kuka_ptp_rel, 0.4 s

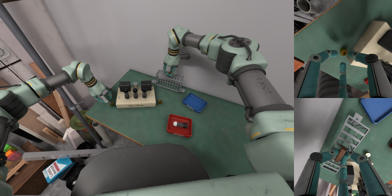R joints 94 20 -106 51 -110 94 34, 664 -214 148, 8 -5 -100, -84 53 -9, 7, tips 0 -21 147, 6 4 146, -5 5 147. L joints 75 37 -86 77 -111 86 -21, 562 189 55, -2 -30 -96, 83 -53 15, 33, tips 0 24 147, 21 -12 147, -21 -12 146. Torso joints 437. Base. Head -6 50. Camera 95 -3 608, 64 -7 -77, -11 -99 0

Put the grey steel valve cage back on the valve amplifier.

R: PTP_REL {A1 2.11, A2 1.03, A3 -0.25, A4 3.14, A5 -0.01, A6 1.36, A7 -0.22}
R: GRIP(0.5)
L: PTP_REL {A1 -0.08, A2 0.16, A3 0.14, A4 0.28, A5 0.05, A6 -0.20, A7 0.00}
L: GRIP(33.4)
